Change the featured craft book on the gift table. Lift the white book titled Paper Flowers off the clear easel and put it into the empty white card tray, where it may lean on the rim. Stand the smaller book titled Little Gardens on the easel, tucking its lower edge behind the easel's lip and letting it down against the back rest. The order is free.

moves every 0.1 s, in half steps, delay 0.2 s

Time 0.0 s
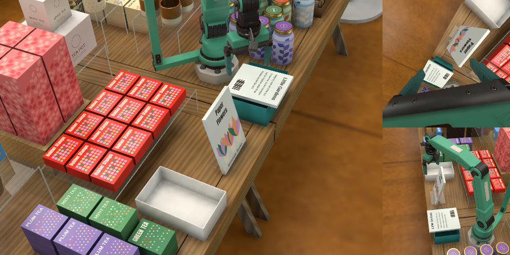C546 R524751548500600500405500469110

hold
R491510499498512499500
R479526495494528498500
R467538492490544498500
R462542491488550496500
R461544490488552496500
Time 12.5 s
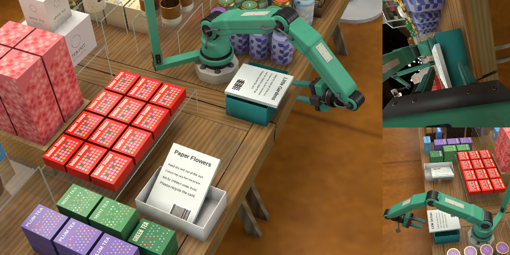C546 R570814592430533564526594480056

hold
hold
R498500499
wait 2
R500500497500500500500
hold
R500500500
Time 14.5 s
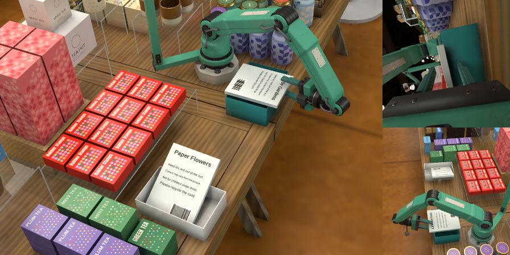C546 R559815601427513567512599494050

R500500500499500502460
R500500500499500502460
R500500500500500500472
hold
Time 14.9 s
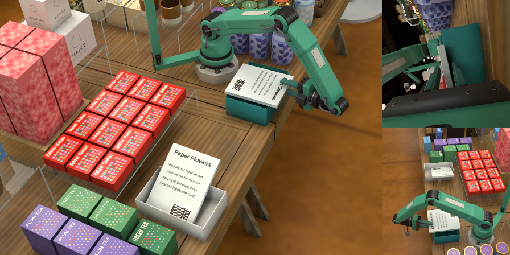C546 R559815601427512567511599494019

hold
hold
hold
hold
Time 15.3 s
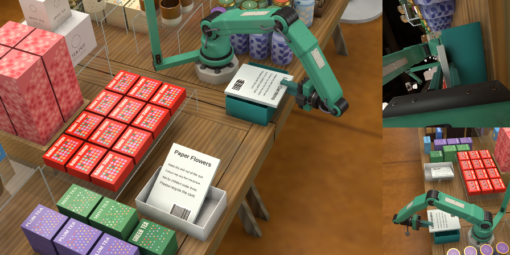C546 R558814601427510568509599495016

hold
R499480504495498489500
R497454505493498485500
R489428505488500479500
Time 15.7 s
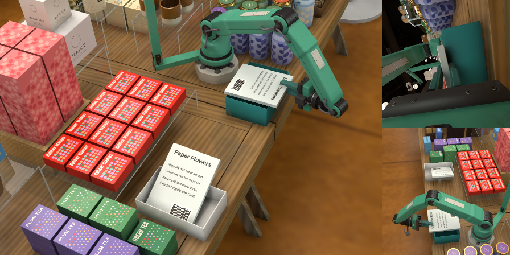C546 R558814601427510568509600495016

R488414504484502477500
R486400500483502476500
R485398490483504471500
R487406462486506461500
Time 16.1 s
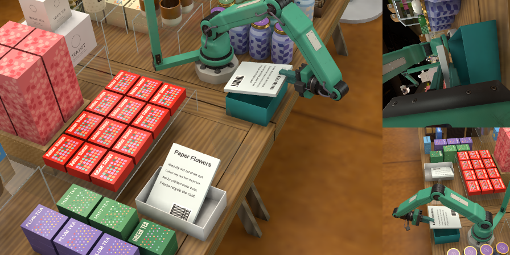C546 R557801602429523566521597488014

R488416433490508452500
R488422412492504445500
R489426404491500443500
R491432401491492443500
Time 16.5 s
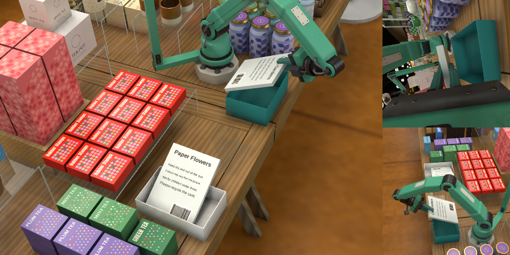C546 R554785594442547566546586479014

R488442399493488444500
R476456391491486447500
R459470384488490450500
R439492382481498460500
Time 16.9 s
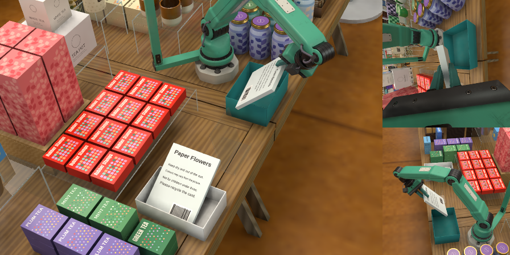C546 R552773575461569561575562477014

R426516385477506470500
R421542394470514477500
R423562405467518482500
R433566422468518487500
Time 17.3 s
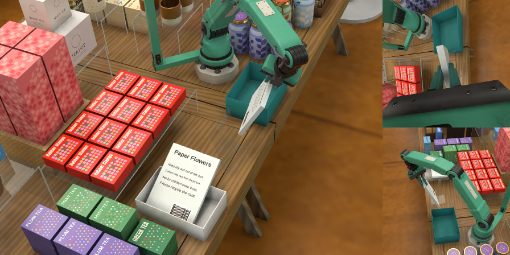C546 R540772554480584551588538472014

R446556441474514492500
R469536464483510496500
hold
hold
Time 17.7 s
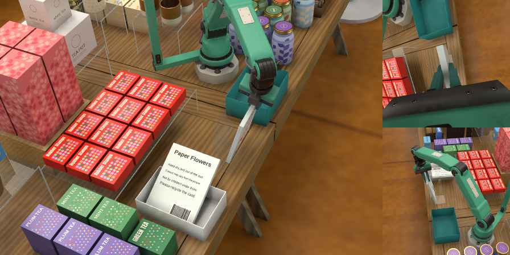C546 R527783540492593536587524457014

hold
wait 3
R504500501
R506500502
hold
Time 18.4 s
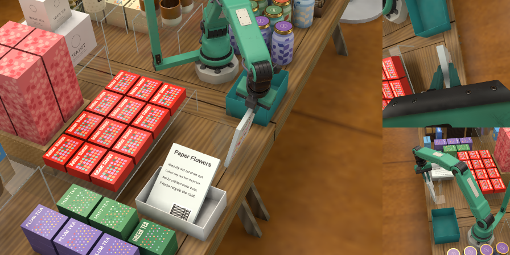C546 R526784539492594534586523455014

hold
hold
R504516501499500502500
R506534499
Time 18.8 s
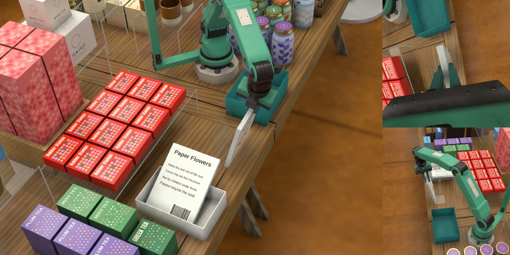C546 R527784539492594534586523455014

R508544499
R509540497
R511532498
R511526495500500500511
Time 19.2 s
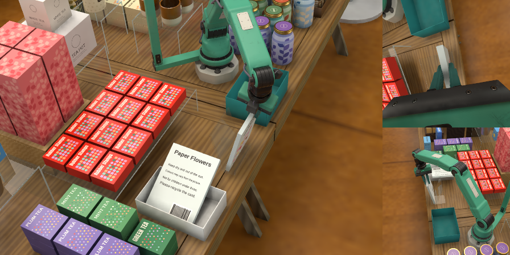C546 R528790539492594534586523455014

hold
R506506499
hold
R498500503
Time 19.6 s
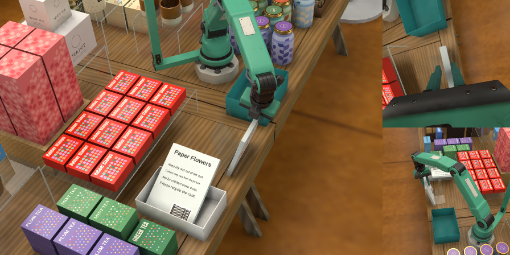C546 R529794538492594534586523455025

R480496511497500498500
R459494520493500495503
R447494527492498494500
R446496528490498493503
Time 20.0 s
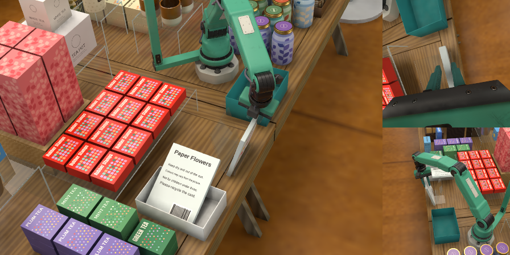C546 R527794539492594533587522455028

R449498528490498493500
R453500526489500495505
R455504522491500496500
R458508522491498496507
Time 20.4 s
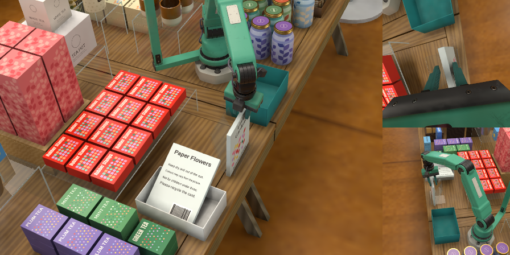C546 R517793544496596527588516455036

R458512522491498496500
R461512521490500498500
R473508515
R488504506
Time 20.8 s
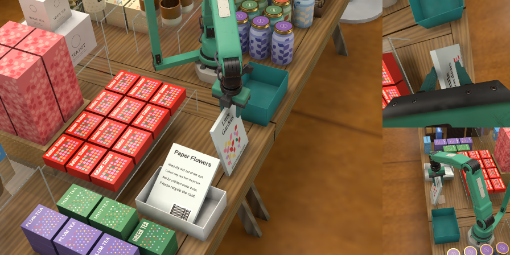C546 R509795548498598520589511455043

hold
R502500501500498500500
R502500501
hold
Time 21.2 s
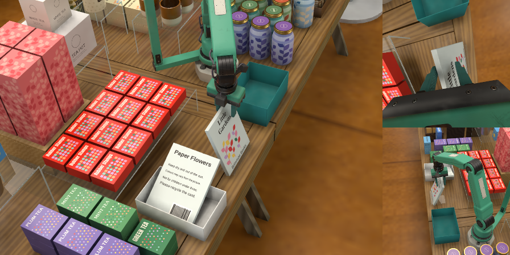C546 R506796549499598518588509454043

hold
R497474500500502500513
R493446503500502500524
R491414503
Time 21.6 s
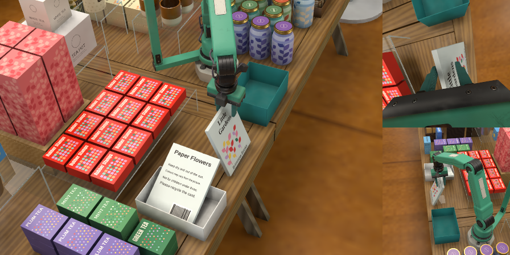C546 R507796550499598518589509455043

R492394504500502500531
R495378504
R496378502
R499416502
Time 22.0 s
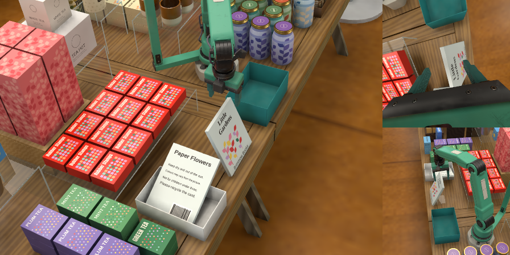C546 R505780550499598518588509454080

R499460502
hold
hold
hold
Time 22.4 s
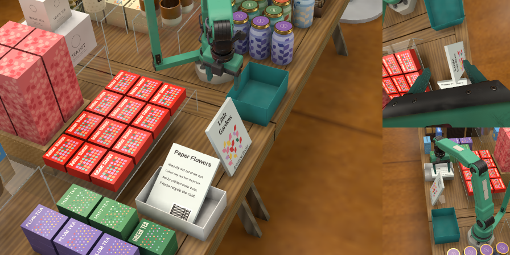C546 R505766551499598518588509453080

hold
hold
R497500498
hold
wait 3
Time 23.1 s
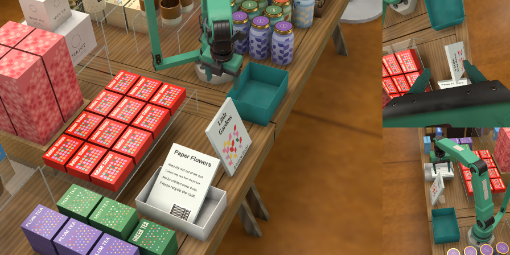C546 R504766550499598518588509453080

hold
hold
hold
hold
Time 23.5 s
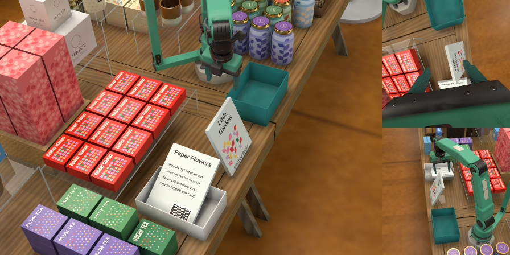C546 R504766550499598518588509453080

hold
hold
hold
hold
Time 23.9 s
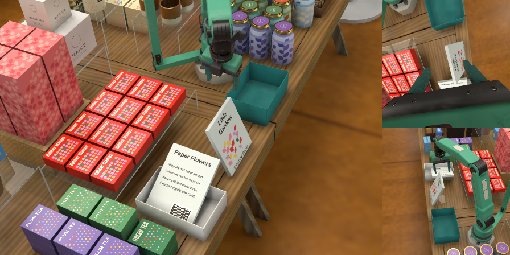C546 R504766550499598518588509453080

done
